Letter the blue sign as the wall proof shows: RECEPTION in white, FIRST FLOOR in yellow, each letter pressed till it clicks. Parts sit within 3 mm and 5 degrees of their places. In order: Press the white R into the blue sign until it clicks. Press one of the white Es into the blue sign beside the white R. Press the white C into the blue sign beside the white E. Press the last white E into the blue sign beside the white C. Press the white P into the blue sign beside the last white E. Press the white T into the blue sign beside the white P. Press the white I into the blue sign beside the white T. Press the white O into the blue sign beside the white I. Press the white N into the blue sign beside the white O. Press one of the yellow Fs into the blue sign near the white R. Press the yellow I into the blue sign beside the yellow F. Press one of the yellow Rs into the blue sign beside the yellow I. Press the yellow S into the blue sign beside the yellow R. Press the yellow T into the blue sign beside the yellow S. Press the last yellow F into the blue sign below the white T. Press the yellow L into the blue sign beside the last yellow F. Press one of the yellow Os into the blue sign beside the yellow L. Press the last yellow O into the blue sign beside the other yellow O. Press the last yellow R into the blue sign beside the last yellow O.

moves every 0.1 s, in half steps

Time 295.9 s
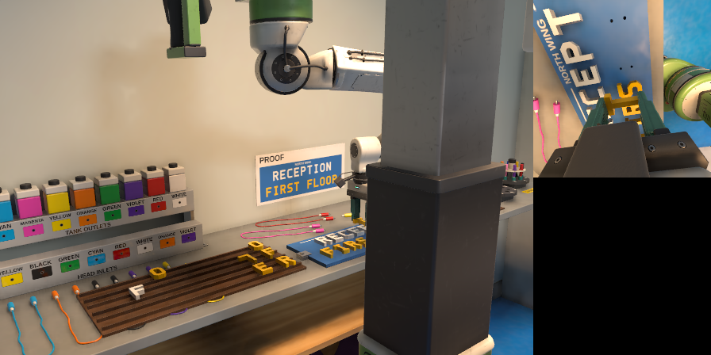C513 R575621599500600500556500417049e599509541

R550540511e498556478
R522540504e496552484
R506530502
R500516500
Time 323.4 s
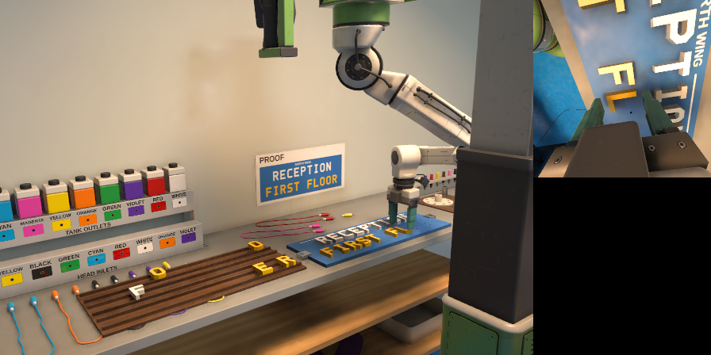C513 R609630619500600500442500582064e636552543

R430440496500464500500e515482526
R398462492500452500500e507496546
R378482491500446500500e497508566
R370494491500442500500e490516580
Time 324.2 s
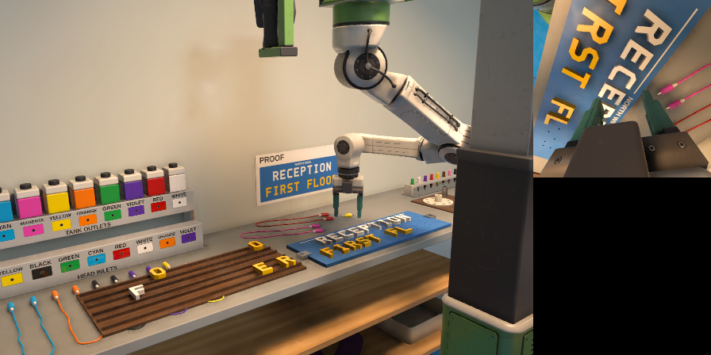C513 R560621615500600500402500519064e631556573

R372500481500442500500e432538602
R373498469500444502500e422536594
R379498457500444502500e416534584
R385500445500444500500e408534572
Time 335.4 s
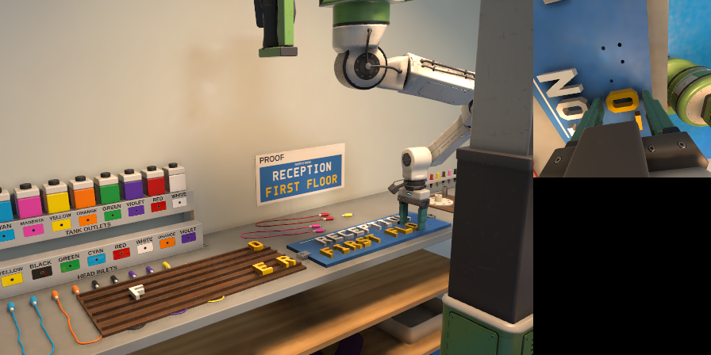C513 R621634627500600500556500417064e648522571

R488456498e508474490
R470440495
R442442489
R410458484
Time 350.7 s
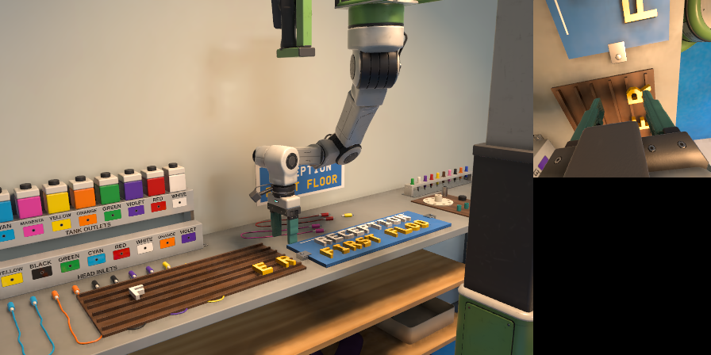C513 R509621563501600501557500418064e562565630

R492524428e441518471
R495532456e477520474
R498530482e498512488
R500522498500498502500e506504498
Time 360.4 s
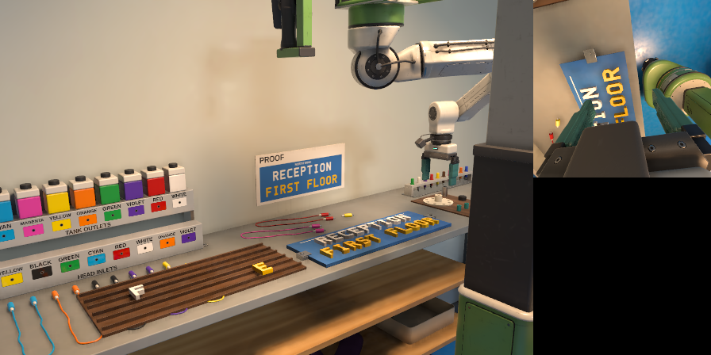C513 R643598633501600500556500417094e664496566

hold
hold
hold
hold
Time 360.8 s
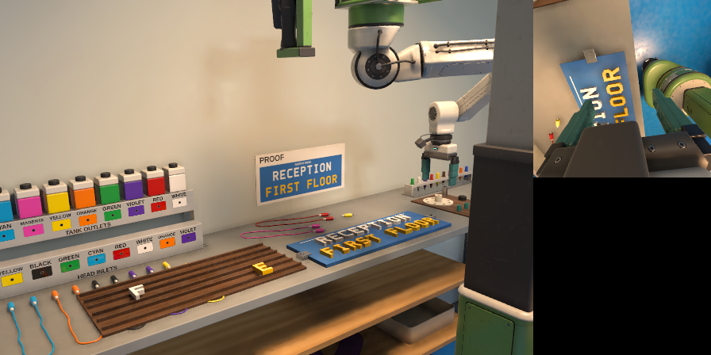C513 R643598633501600500556500417094e664496566

done
